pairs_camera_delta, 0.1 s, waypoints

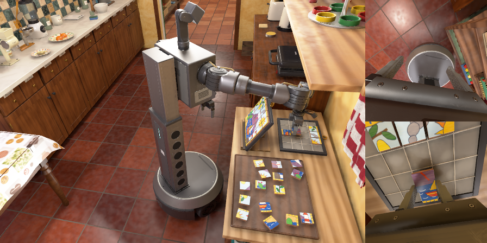R 677 51 1550, 7 78 62, -22 62 -76, 49. L 191 -69 1955, 7 78 63, 55 49 -68, 110. Base. Camera 1826, -7 -78 -63

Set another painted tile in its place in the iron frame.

R: position x=-1 y=+0 z=+0 rotation rx=+0.0 ry=+0.2 rz=+0.1 grip=-5 | L: position x=+0 y=+0 z=+0 | base forward=+0 left=+0 turn_left=+0.0
